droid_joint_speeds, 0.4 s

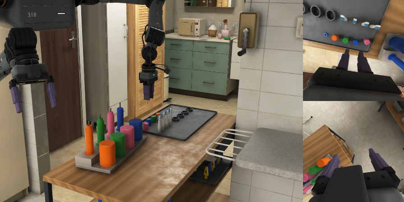R joints 7 10 -3 120 17 -101 -3, 507 -302 294, 44 -10 -89, -15 -99 3, 94. L joints 85 72 -124 119 -56 -19 -31, 310 370 146, 0 0 -100, 31 -95 0, 28. Torso joints 756. Camera 1459 -793 619, -67 69 -29, 72 70 1

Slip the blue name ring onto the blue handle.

[0.00, 0.00, 0.00, 0.00, 0.00, 0.00, 0.00, 0.00, -0.25, 0.33, -0.07, -0.44, 0.43, 0.16, -0.82, 0.70, 0.001]
